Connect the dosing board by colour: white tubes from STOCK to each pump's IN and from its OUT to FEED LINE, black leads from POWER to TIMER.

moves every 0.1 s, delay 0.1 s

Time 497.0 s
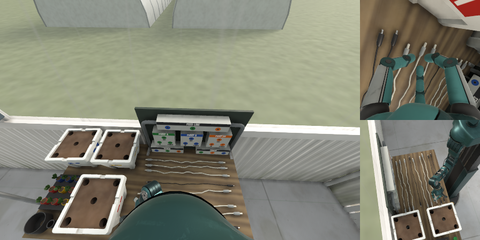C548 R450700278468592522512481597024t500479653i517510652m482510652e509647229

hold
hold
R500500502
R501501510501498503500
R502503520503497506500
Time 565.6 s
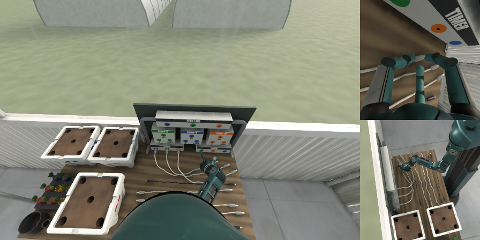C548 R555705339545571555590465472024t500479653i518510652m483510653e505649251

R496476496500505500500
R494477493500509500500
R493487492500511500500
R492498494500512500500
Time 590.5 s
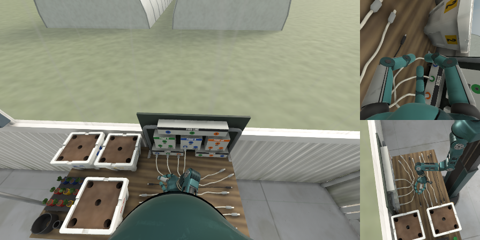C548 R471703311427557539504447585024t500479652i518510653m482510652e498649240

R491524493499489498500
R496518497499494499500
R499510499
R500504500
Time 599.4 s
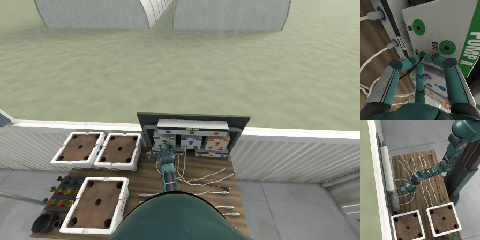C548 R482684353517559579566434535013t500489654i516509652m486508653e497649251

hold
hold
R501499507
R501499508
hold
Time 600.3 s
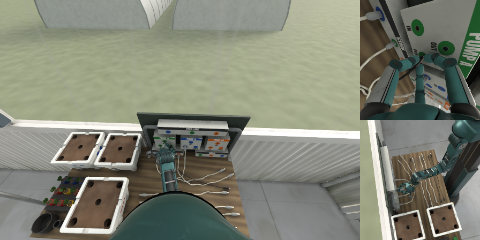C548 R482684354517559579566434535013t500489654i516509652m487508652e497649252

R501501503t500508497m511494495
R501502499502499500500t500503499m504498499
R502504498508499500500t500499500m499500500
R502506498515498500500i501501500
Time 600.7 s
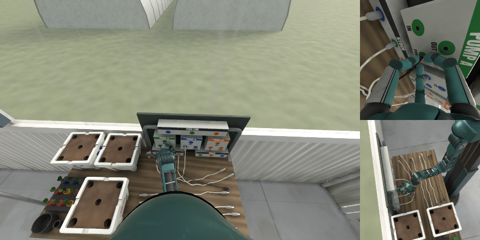C548 R482684353517558579566434535014t500489655i516509652m486508653e497649250

R502506498519497500500t500498499i502501500m499501499
R503506497519497500500t500498499i503502500m498501499
R503507498518497500500t500493499i506503500m495503500
R503507498517498500500t500490498i504502500m494503500
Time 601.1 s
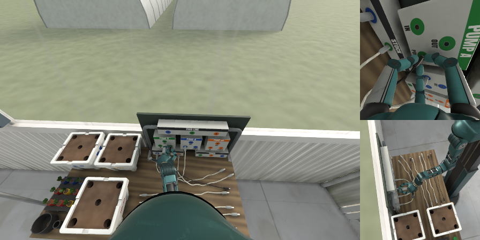C548 R482686353514536592565427519018t500486654i518510652m484509652e500649239

R502504499511499500500t500493498i502501500m497502500
Rt500498499i499499500m501500500
Ri497498500m503498500
Rt500502500i496498500
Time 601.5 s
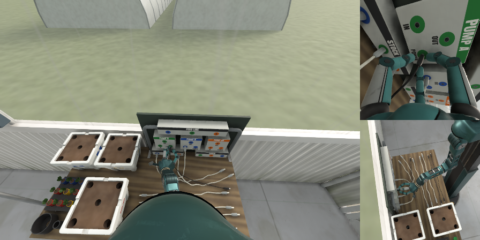C548 R483687352512521597565424508029t500478652i521512652m480511652e500649234

hold
R500500500t500504500i497498500m503498500
Rt500504500i496498500m504498500
Rt500504500i496498500m504498500
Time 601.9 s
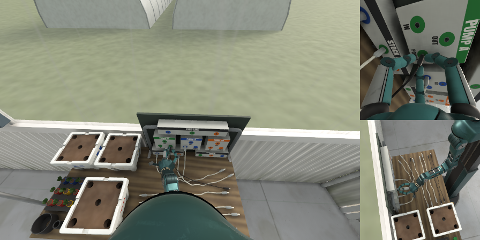C548 R483687352512521597565424508023t500481652i517510652m483510652e500649234

Rt500504500i496498500m504498500
Rt500504500i496498500m504498500
Rt500504500i496498500m504497500
Rt500500501i496498500m500500499
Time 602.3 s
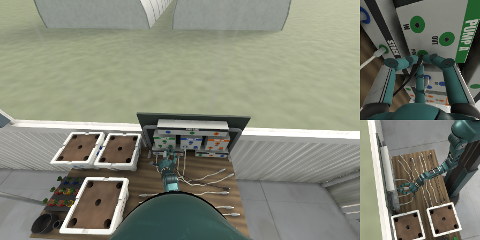C548 R483687352512521597565424508013t500486652i513508652m487507653e500649234

Rt500499500i496498500m500500499
Rt500515492i483490489m519489488
Rt500528482i469482474m534480473
R500500501t500530479i466480467m537479467
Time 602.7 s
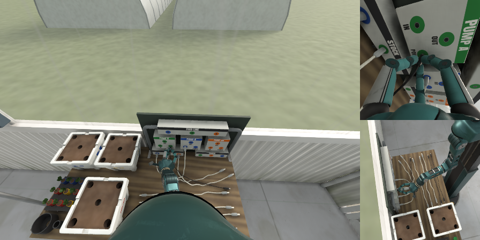C548 R483687352512521597565424508008t500487652i509505652m489507652e500649234

R500498503t500529480i467481469m536479468
R500497505
R501497508t500530479i466481468m537478466
R501498510t500533475i463479462m541477459
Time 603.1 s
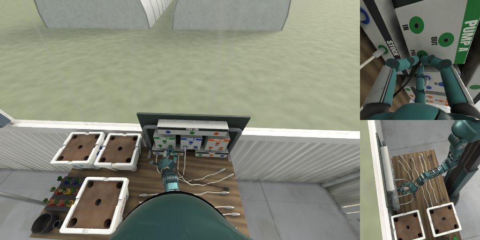C548 R483687353512522597565424509006t500488651i508505651m489506651e500649235

R500498512t500536471i461477456m543475453
R500498514t500537469i459477453m544474449
R500498516
R501498517t500537469i459477452m544475450
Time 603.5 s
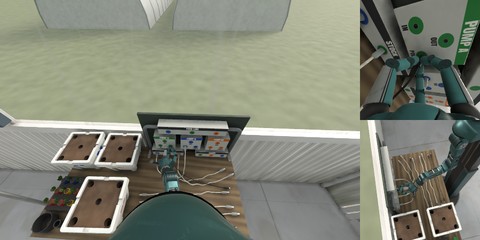C548 R483687355512522597565425509005t500489651i508505650m489506651e500649238

hold
hold
hold
R501499514
R502500515
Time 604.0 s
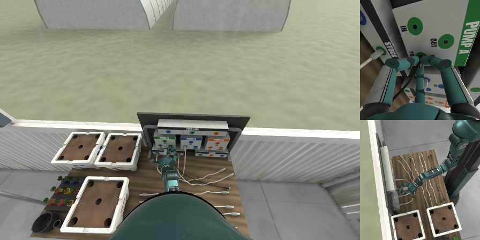C548 R483687356512522597565424509005t500489651i508505650m489506651e500649239

hold
R501499515
hold
hold
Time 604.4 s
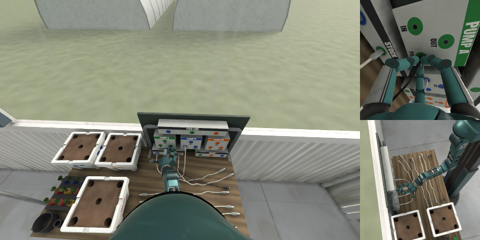C548 R483687356512522597565424509005t500489651i508505650m489506651e500649240

R501499512
R501499509
R501500507
R501500504
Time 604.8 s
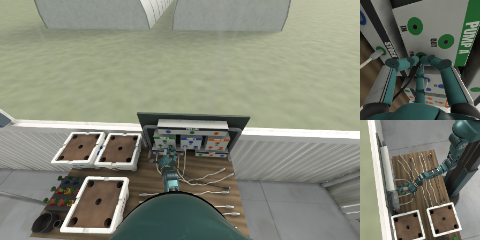C548 R483687355512522597565424509005t500489651i508505650m489506651e500649238

R501500501
R501500499
R501500498
hold
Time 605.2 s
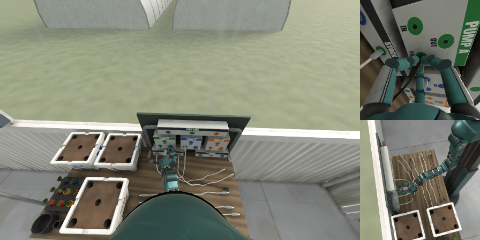C548 R483687354512521597565424509005t500489651i508505650m490506651e500649236

hold
Rt500521487i475486480m527484480
Rt500501500i499500500m501500500
Rt500499500i501500500m499500500
Rt500499500i501500500
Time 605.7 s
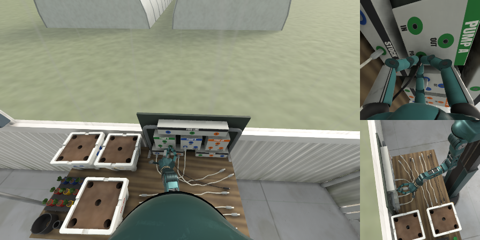C548 R483687354512521597565424509008t500487652i510506651m488507652e500649235

Rt500499499i501500499m499500499
Rt500499499i501501499m499501499
Rt500497499i502501499m497502499
Rt500497499i502501499
Rt500498500
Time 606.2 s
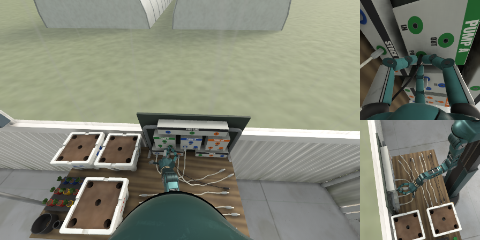C548 R483687353512521597565424509014t500484651i512507651m486508651e500649235

Rt500499501i503502501m498501501
R499496496499500500500t500499501i504502501
R498491488497501500500t500498501i504502502m498501501
R501484483494504501500t500498501m499501501
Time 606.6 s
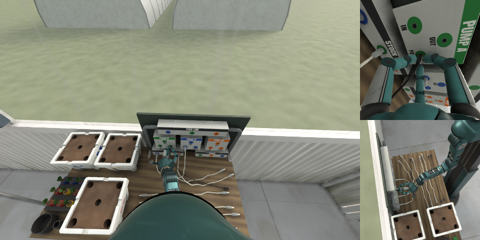C548 R483686352512522597565425509020t500482651i515509651m484509651e500649234

R506478482491507503500i502501501
R514478484489510504500
R524485488490513505500
R532492493493515506500
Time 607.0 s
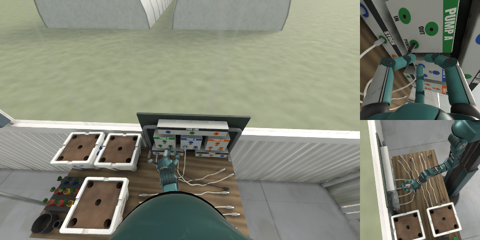C548 R488677345522536591570429512024t500480652i517510652m483510652e502648230

R536498495496516506500
R539503495498517506500
R541508494499517506500
R543512494500517506500
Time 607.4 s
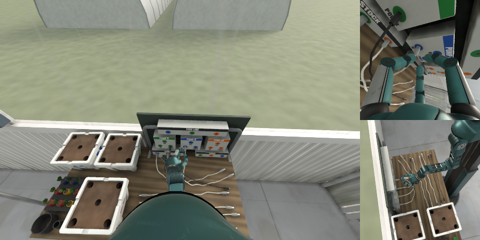C548 R502677342537544582577436500024t500480652i518510652m483510652e500648229

R543514495500516506500
R543517495500517505500
R543519495500517505500
R541521494500517505500
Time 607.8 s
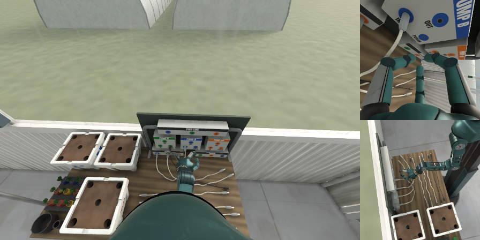C548 R524685339554549569580444477024t500480652i518510652m483510652e497648230

R540523494500517505500
R539525494500517505500
R537525495501517505500
R535526495501517505500
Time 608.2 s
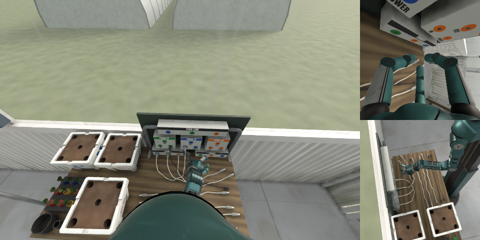C548 R542695336565554553576451457024t500480652i518510652m483510652e496649235

R534527495501517505500
R533529496501518504500
R532533496501518504500
R527534497501514504500
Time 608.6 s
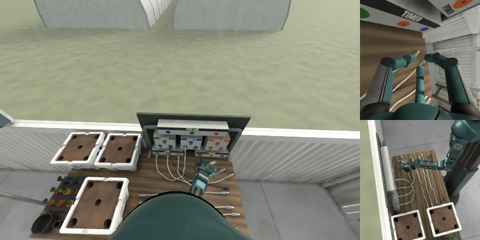C548 R558708333574558536564457437024t500480652i518510652m483510652e499649243

R520531497501510503500
R512525498501507502500
R505517499
R501509499500501500500
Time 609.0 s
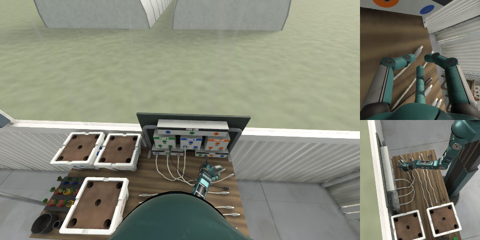C548 R565721332576560526556460428024t500480652i518510652m483510652e503649252

R500504500
hold
hold
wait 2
R506501502
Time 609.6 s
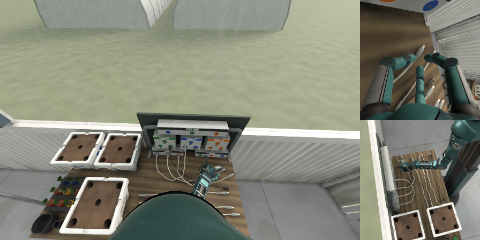C548 R566722332576560525556460428024t500480652i518510652m483510652e504649254

R512503504
R515503506500501500500
R515504505
R510508504
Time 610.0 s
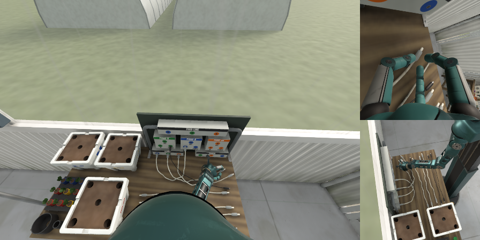C548 R570723333576560525556460427024t500480652i518510652m483510652e507648257

R505511502
R501510500
R500507500
hold
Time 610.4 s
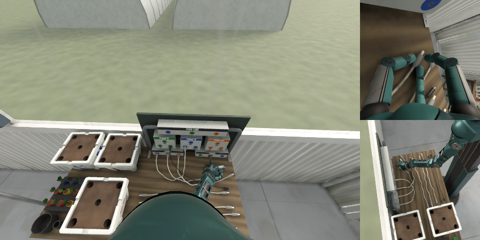C548 R573727334576560525555460427023t500480652i518510652m483510652e511646262

hold
Rt500498501
Rt500518496m517490493
Rt500523494m519489491
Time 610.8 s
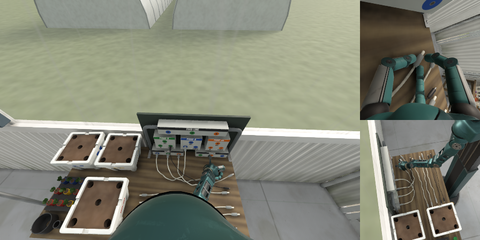C548 R573728335576560525555460427022t500482652i518510652m484510652e511646263

R500502499m517490492
R500502499t500516494m516490492
Rm517490491
hold
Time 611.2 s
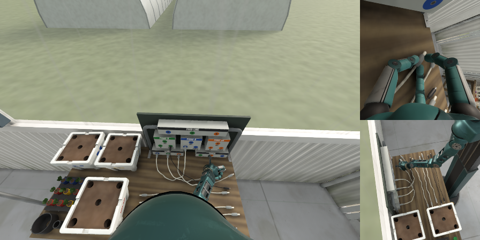C548 R573728335576560525555460427016t500488654i518510652m486508652e511646263

hold
Rm518490490
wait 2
R499496499
R497489499500499501500
R491479500501496501500
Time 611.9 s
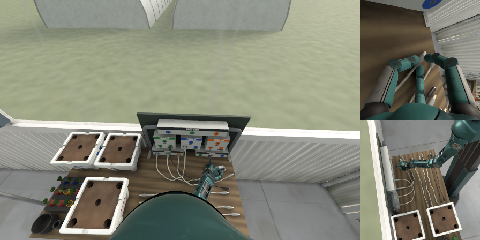C548 R573727334576560525556460427016t500489653i518510652m485509653e511646262

R483471498501494501500
R474467497501491501500
R467466497501487502500
R462467497501485503500
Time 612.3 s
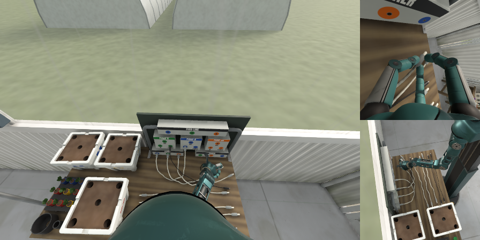C548 R564714334571562534565462434016t500490653i518510652m485509653e503649251

R458469497502484503500
R456471498502483502500
R455472499501483502500
R453473500500483502500
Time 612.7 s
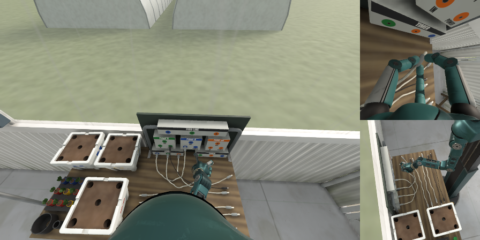C548 R544700333558563551580466451016t500490653i518510652m485509653e496649238

R452474501500483502500
R452476502500483502500
R452478503500484501500
R451480504500484500500
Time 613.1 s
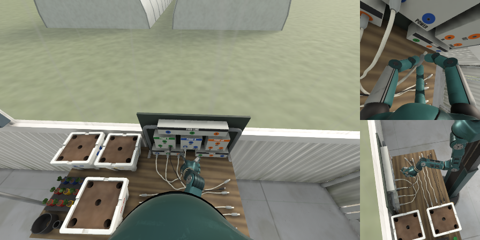C548 R523689334541565564591468473016t500490653i518510652m485509653e494648230

R450482505500484500500
R450486505500484499500
R449488506501484499500
R448490507501484499500
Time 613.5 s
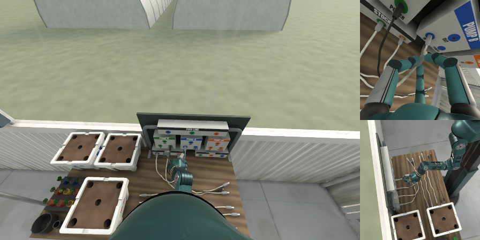C548 R500682336526564572594467496016t500490653i518510652m485509653e497648228

R448493509500484498500
R448497511501484497500
R450502513501485497500
R458506516501488498500
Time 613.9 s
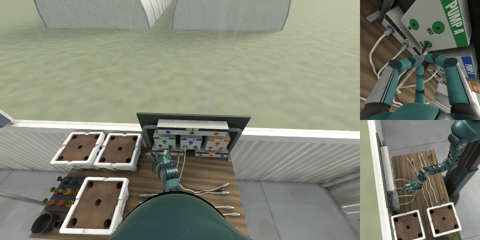C548 R477679340511562577591463517016t500490653i518510652m485509653e500649234

R469510519501490499500
R482510517500494500500
R493508512500497500500
R499505506
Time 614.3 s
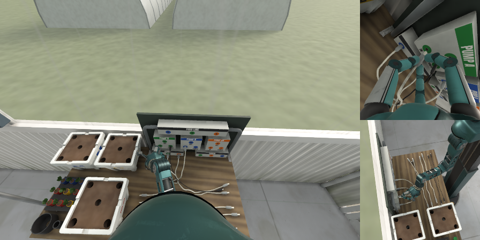C548 R465683347503561579588461528016t500490653i518510652m485509653e499649244

R501501502
hold
hold
hold
R500500502498503500500
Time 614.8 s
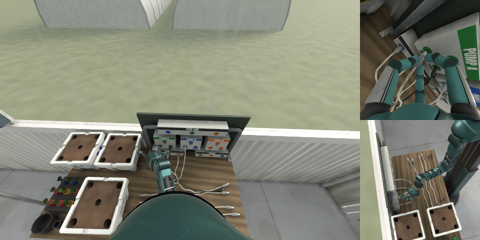C548 R465684349502561579587461528016t500490653i518510652m485509653e498649245

R500499504496506500500
R499499504
R500500504
R500500504
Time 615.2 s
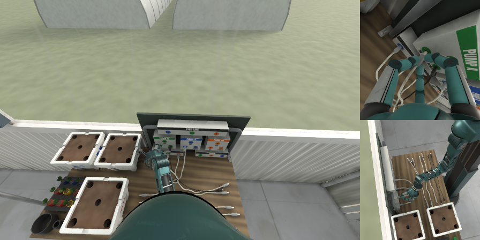C548 R465684350506564577589461525016t500490653i518510652m485509653e497649248

R500500504
R500500503
R500500503
hold
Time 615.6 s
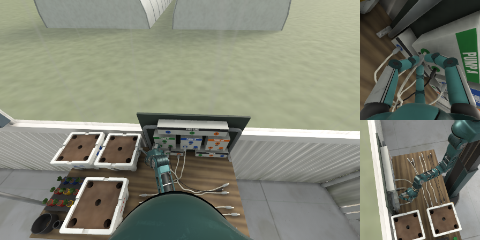C548 R465684351506564577589461525016t500490653i518510652m485509653e497649249

hold
hold
R500500503
R501499506
R501499507
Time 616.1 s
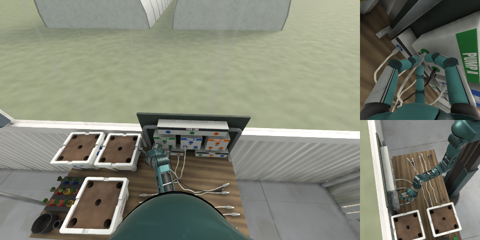C548 R465684352506564576589462525016t500490653i518510652m485509653e496649250

R500499508
R500499510
R500499509
hold
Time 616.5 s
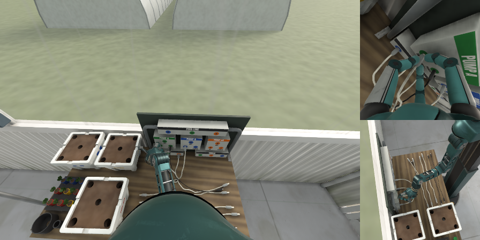C548 R465684354506565576589462525016t500490653i518510652m484509653e496649252

hold
hold
R500500503t500507497m510494495
R500501499502500500500t500499500m501500500
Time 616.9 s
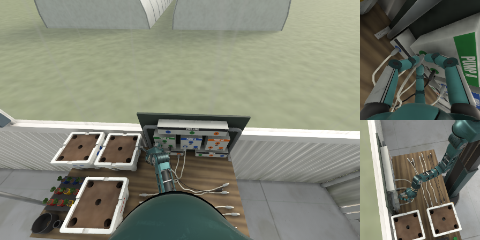C548 R465684354506565576589462525016t500490653i518510652m484509653e496649253

R500503499507500500500i501501500m499500500
R501505498513499499500t500498500i502501500m499501500
R501505498515498499500t500498499i503502500m499501499
R501505498515498499500t500497500i503502500m498501500
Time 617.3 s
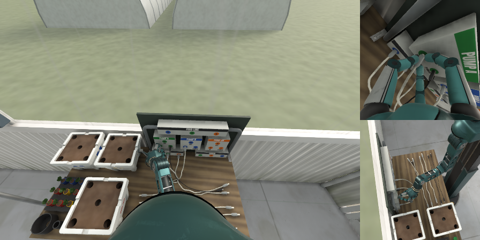C548 R465685353506556582589459522019t500488653i518511652m482510654e497649246

R501506498516499499500t500491499i503502500m497502499
R501506499516499499500t500491499i501501500m499501499
R501505499515499499500t500495499i499499500m501499499
R501503499514499499500i497498500
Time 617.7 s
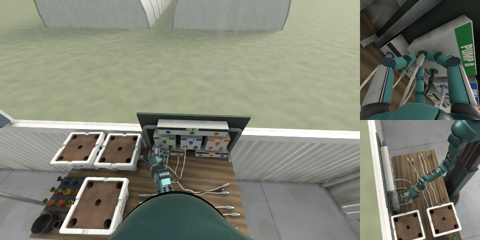C548 R466686353505533594587453512029t500479652i521512652m480511653e500649239

R501502498509499500500t500502500i496498500m502499500
hold
hold
R500500501500500500500
